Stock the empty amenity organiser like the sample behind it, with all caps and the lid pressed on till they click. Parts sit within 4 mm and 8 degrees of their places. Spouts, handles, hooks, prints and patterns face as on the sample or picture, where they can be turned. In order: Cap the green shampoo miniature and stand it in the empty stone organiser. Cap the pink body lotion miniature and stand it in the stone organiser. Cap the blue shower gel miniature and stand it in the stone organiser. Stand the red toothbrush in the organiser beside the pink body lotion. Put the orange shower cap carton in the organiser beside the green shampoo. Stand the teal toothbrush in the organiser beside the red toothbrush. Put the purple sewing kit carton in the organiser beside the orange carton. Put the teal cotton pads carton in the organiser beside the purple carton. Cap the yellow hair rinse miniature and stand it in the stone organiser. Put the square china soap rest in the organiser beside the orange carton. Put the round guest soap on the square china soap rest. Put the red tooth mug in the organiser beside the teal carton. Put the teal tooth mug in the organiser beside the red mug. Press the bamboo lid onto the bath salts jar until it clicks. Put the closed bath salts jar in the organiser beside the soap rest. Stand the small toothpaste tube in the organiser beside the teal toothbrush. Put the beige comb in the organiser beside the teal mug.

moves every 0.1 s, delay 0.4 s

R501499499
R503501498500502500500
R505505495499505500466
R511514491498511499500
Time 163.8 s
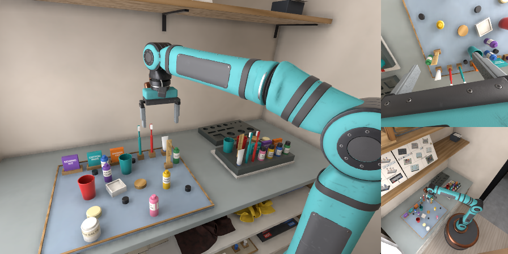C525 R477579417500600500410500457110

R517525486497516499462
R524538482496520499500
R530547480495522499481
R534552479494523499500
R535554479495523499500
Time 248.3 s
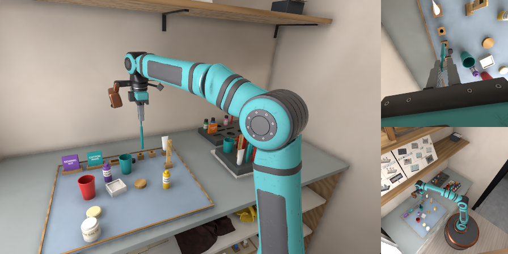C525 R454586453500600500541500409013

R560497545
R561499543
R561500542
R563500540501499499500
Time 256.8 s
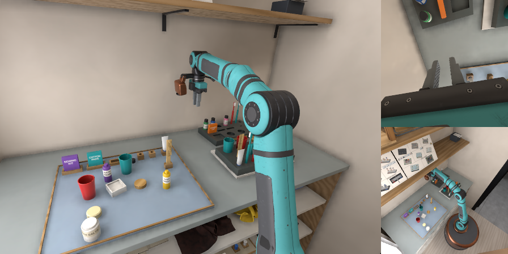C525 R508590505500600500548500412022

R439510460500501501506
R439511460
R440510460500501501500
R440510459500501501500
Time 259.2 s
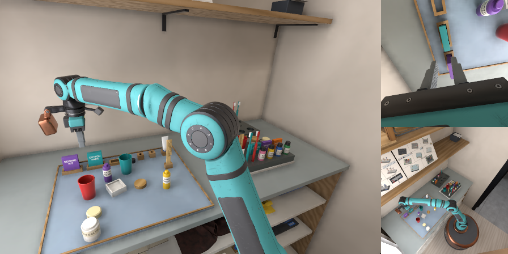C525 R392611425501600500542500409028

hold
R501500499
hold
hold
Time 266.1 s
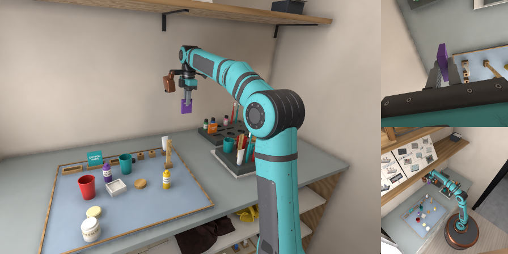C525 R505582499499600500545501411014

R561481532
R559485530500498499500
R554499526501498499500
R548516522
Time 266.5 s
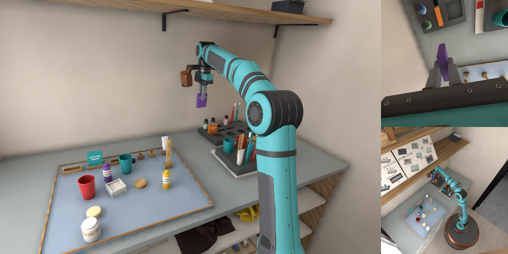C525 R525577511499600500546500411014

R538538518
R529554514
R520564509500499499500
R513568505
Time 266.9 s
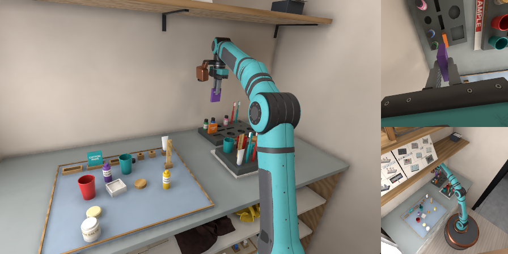C525 R543574521499600500549500413014

R508567502
R505563501
R503554500
R501544500
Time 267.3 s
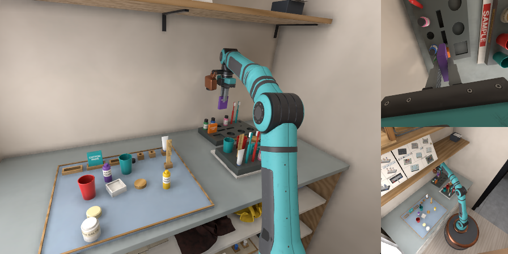C525 R553591527500600500549500413014

R500532499
R500522499
R500512499
hold
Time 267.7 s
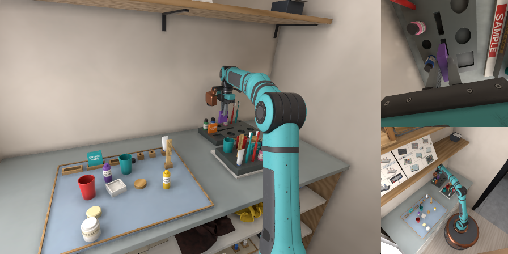C525 R555612527500600500550500413014

R499501499
hold
hold
hold
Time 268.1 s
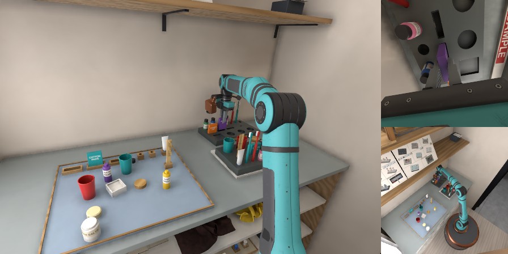C525 R555619528500600500550500413014

hold
hold
R498498498
hold
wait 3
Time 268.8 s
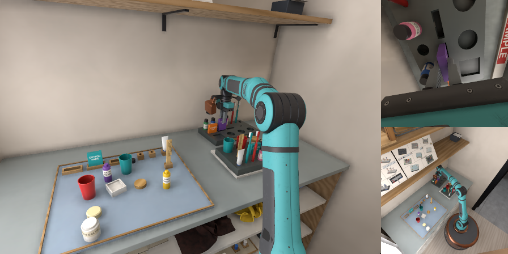C525 R555620528500600500550500413014

R500500498
R500502498
R500504498
R500506498
R500506499
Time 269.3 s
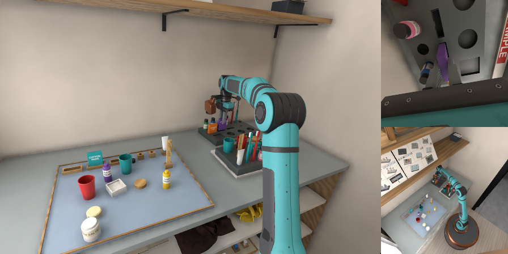C525 R554620527500600500550500413014

R500506499501501499500
R500506499
R499506498
R499505499500500500500
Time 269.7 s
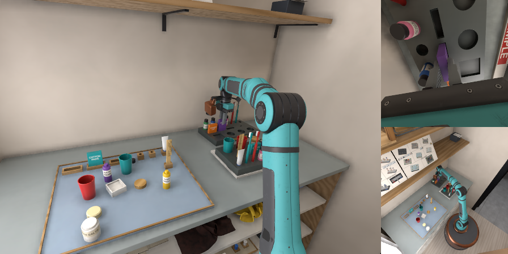C525 R554622527500600500550500413014

R500505499
R500505499
R500506499
R499505498
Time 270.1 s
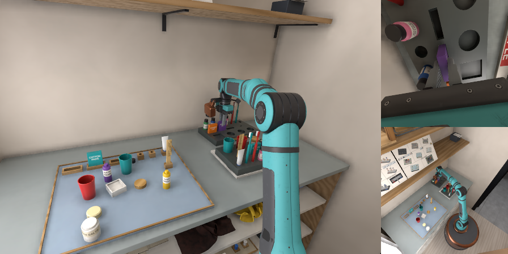C525 R554624527501600501549500413014

R499503499
R499498499
hold
hold
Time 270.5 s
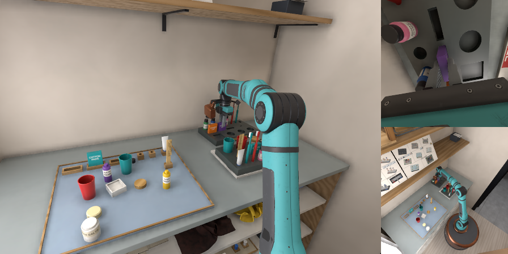C525 R554626527501600500549500413015

hold
hold
hold
hold
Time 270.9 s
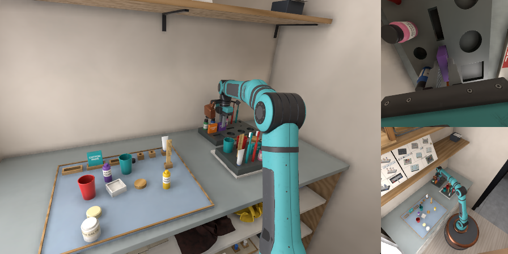C525 R554626527501600500549500413014

R500499499500500500509
hold
hold
R500498498
R500494498
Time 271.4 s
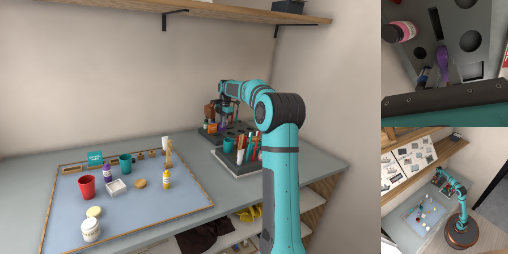C525 R554626527501600500549500413020

R500487498
R498477498
R494466496
R485460490
R469462480500502500500
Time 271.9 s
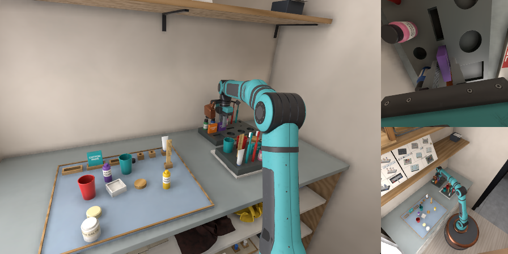C525 R554626527501600500549500413023

R454471470
R443481464500503500500
R438490460500503500500
R437496459500503500500
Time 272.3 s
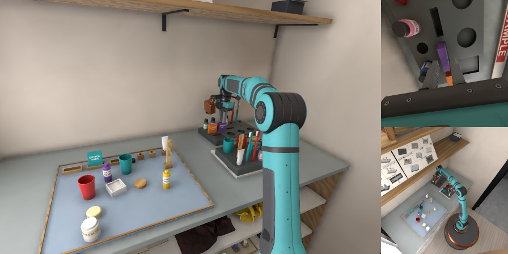C525 R552616526501600500549500413023

R436498458500503501500
R436499459
R435499459500502501500
R435499459
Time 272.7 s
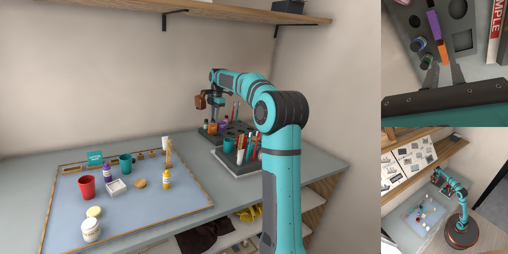C525 R535610514501600500546500411023

R435499458500502500500
R436499458
R436499459
R437499459500501501500
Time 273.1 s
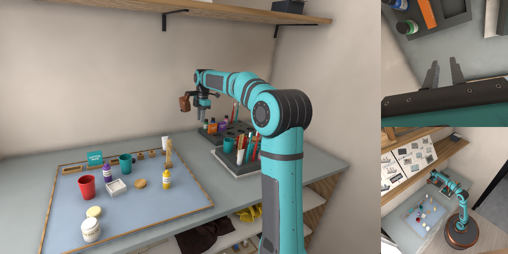C525 R514610501501600500544500410023

R437499459
R437499459
R436499459
R436499459
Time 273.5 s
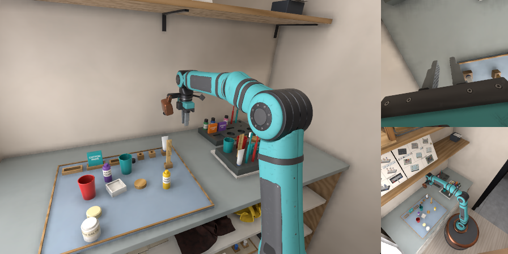C525 R494610487501600500542500409023

R436499459500501501505
R437499459
R437499459
R437499459
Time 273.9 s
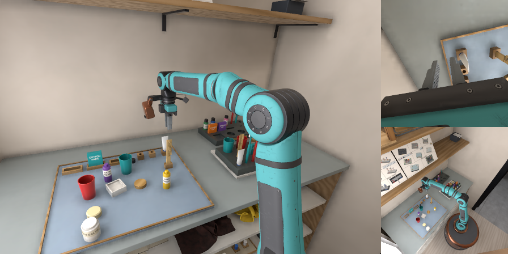C525 R473610474501600501542500409023

R436499459
R437499459499501501500
R437500460
R437500460
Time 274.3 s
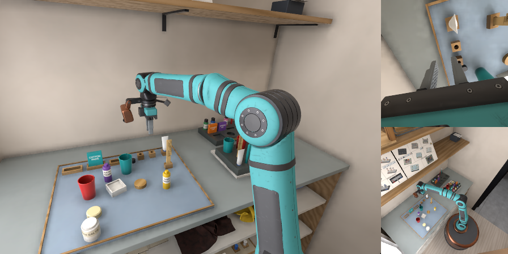C525 R453610460501600501541500409028

R438501460
R440502461500501501500
R445504465
R454507470
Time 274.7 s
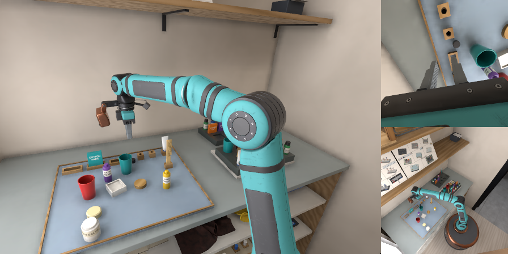C525 R432611447501600500540500408028

R465509477
R480510486
R490509493
hold
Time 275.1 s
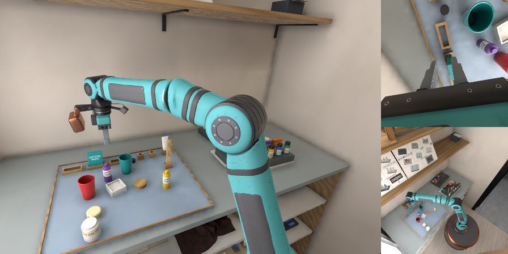C525 R413612434500600501539500408028

hold
hold
hold
hold
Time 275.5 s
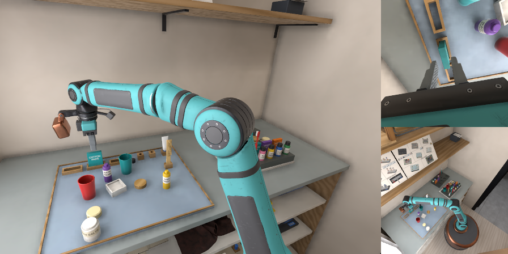C525 R405615430500600500539500408028

hold
R503499500
hold
hold
R502498500
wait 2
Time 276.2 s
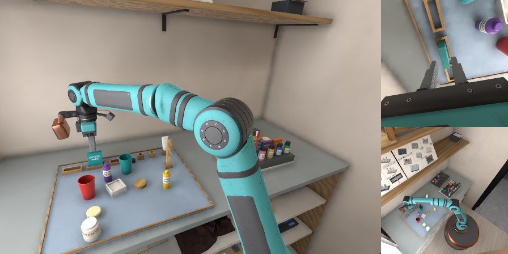C525 R405616430500600500539500408028

R501502499500499500500
R500507499500498500500
R500515499
R500521500
R501522500500499500500
R501520500
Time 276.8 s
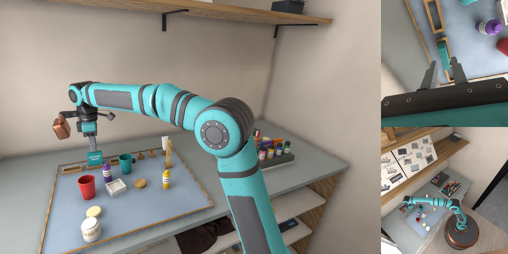C525 R406616430500600500540500408028

R501515499
R501510499
R501505499
hold
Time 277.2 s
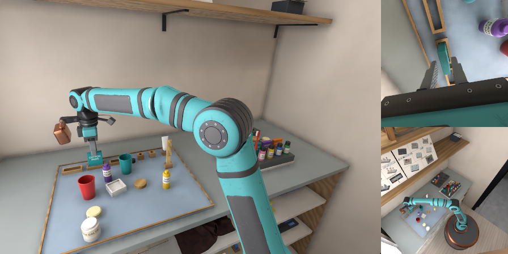C525 R405623430500600500541500409028

hold
R501499500500500500484
hold
hold
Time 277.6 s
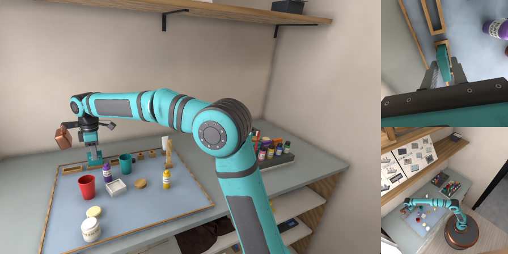C525 R405627430500600500541500409028

hold
R501497499
R501492499
R502484500
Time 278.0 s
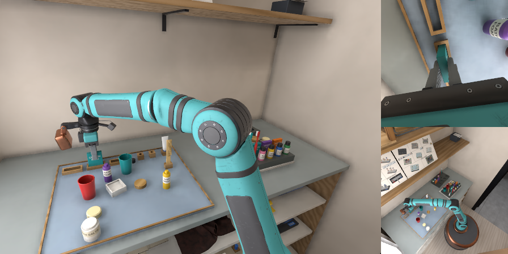C525 R405627430500600500541500409015

R507474503
R514466507
R528463516
R543464524
R554469532
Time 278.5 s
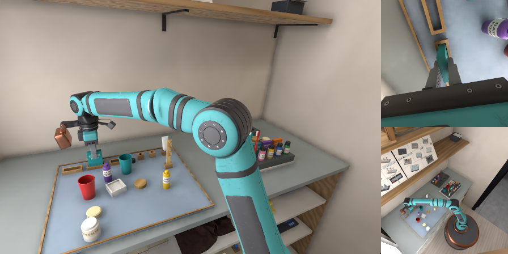C525 R406624430500600500542500409015

R560474535500499500500
R561478536
R562482536
R563483536500499500500
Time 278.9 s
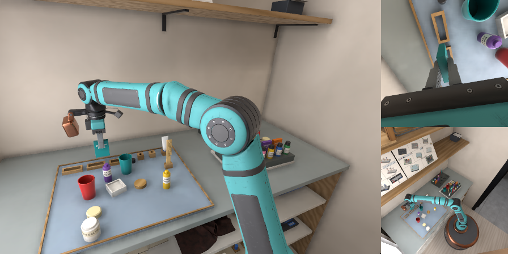C525 R416612437500600500541500409015

R564484536
R564485536
R564486536
R564487536501499499500
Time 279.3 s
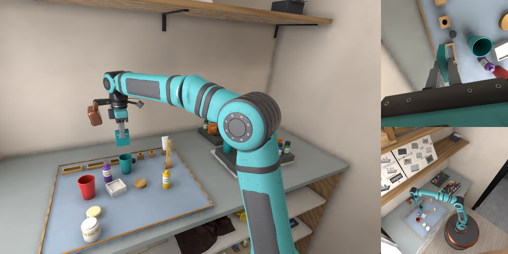C525 R436606449500600500542500409015

R565487536
R565487536
R565488536
R565489535
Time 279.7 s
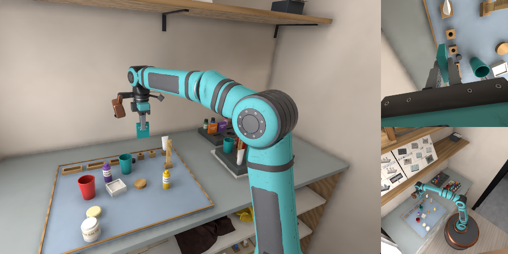C525 R456602461500600499543500410015

R566490534500500500500
R566490534
R566490534
R566491534
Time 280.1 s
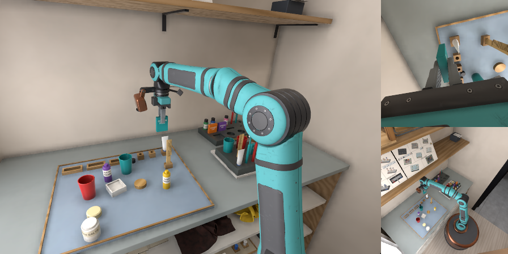C525 R474599472500600500544500410015

R566492533
R566493533
R566493533
R565494534
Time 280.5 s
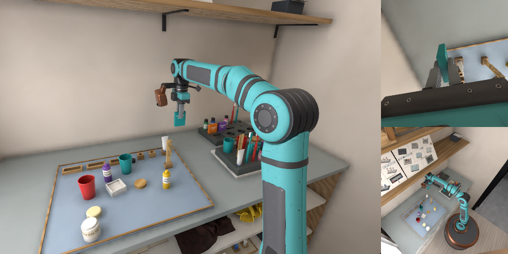C525 R497596485499600500544500410015

R565494534
R564496535
R564495535
R564496536500499499500
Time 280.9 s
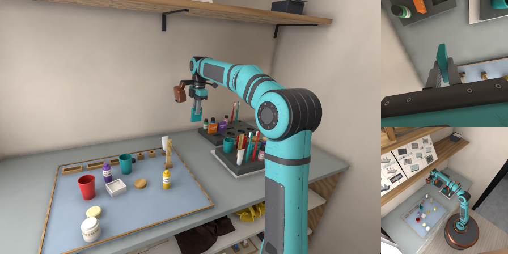C525 R515594495499600500544500410015

R564497537
R563499538501498499500
R562501538
R557503538501498499500
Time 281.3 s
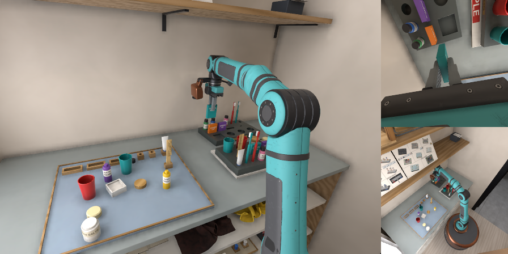C525 R539593509499600500544500410015

R551507538500498499500
R538515536500497500500
R526526531500497500500
R515539523
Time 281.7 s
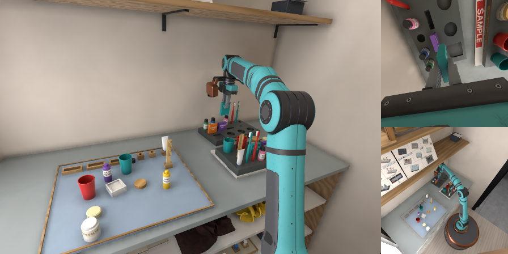C525 R556593520500600500545500411015

R508549515501498499500
R504550508
R501544502
R500532500
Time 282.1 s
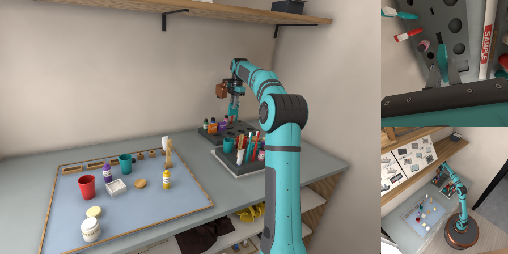C525 R569600533499600500548500412015

R499522499500500500500
R499512499
hold
hold
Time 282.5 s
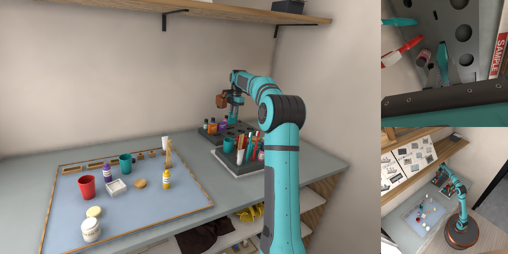C525 R570616536500600500549500413015

hold
hold
hold
hold
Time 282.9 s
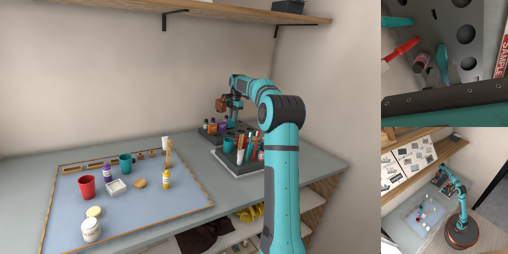C525 R570619536500600500549500413015

R498498498
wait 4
R499499499
R499502499
R499504499
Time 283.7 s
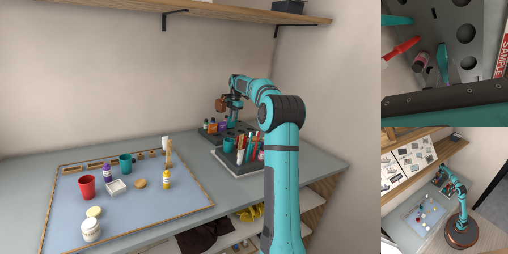C525 R570619535500600500549500413015

R500506499
R500506499
R500506499
R499506499
R499506499
R499506499
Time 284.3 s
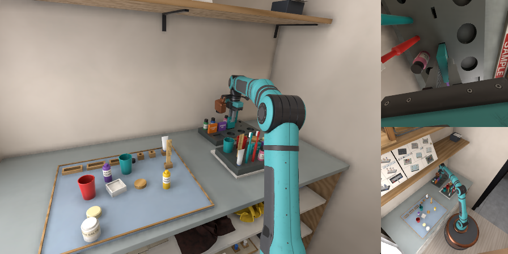C525 R570621536500600500549500413015

R500506499
R500505499
R500505499
R500504499
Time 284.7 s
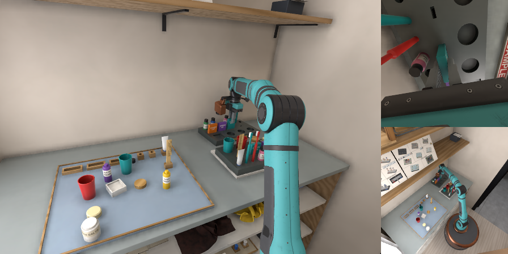C525 R570623536500600500549500413015

R499504499
hold
hold
hold
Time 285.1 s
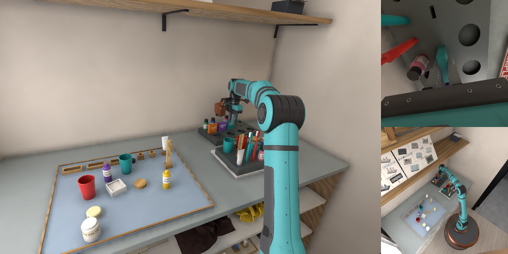C525 R570626536500600500549500413015

hold
R500499498500500501508
hold
hold
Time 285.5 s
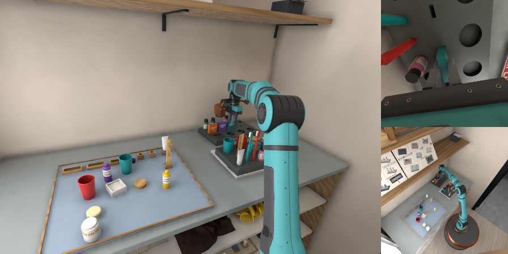C525 R570627536500600500549500413015

hold
R500494499
R500487499
R499473499
R498457498
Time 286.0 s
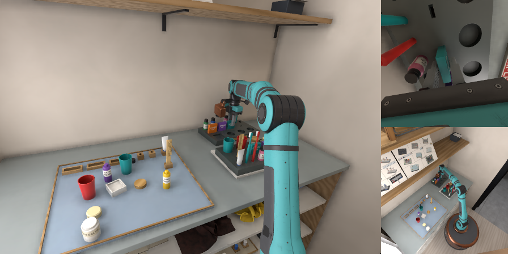C525 R570627536499600500549500413023

R494443495
R487435490500501499500
R476438483
R463447474
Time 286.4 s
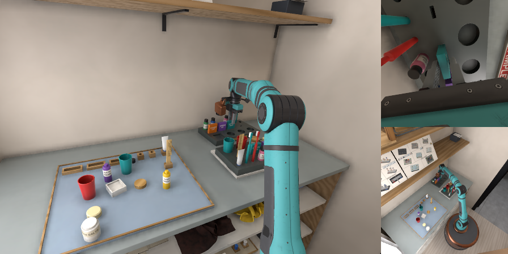C525 R570621536499600500549500413023

R452463467500502500500
R444478461
R440489459
R438496458500502500500
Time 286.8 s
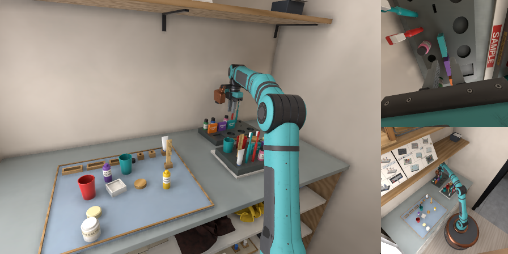C525 R564601531500600500549500413023

R438498458500502501507
R437500458
R438501458500502501500
R437502459
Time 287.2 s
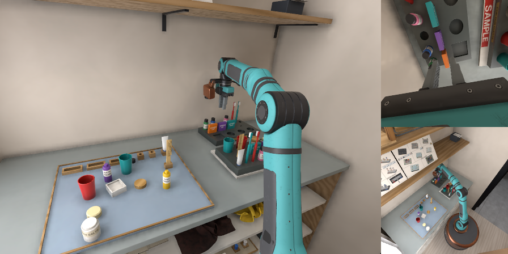C525 R545596519500600500547500412023

R437504459
R438504459500501500500
R438506459
R439507458
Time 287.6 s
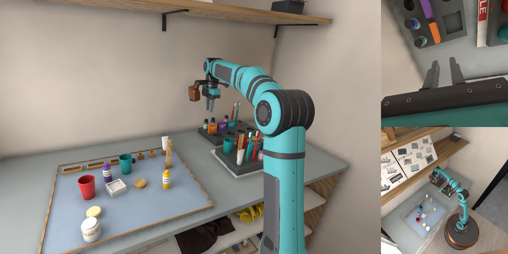C525 R528597507500600500545500411024

R439508458500501501507
R440510457
R441511457
R442513456
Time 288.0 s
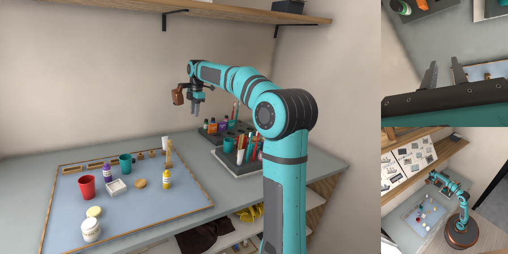C525 R505599492500600500544500410030

R442514456
R442515456
R442516456
R443517456
